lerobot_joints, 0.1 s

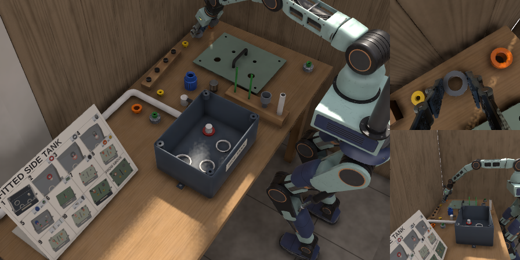R joints 13 81 -8 46 13 25 -5, 796 -223 49, 46 -15 -88, -29 -96 1, 44. Torso joints 338. Base. Camera -113 1114 1324, 36 -52 -78, -82 -57 -1
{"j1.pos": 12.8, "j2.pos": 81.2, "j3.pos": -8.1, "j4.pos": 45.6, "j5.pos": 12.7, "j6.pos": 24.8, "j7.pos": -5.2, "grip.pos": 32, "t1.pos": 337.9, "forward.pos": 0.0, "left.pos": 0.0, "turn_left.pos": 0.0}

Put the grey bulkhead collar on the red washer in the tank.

{"j1.pos": 9.3, "j2.pos": 71.5, "j3.pos": -8.7, "j4.pos": 61.6, "j5.pos": 13.1, "j6.pos": 18.8, "j7.pos": -3.6, "grip.pos": 25, "t1.pos": 337.9, "forward.pos": -0.3, "left.pos": 0.1, "turn_left.pos": 0.0}
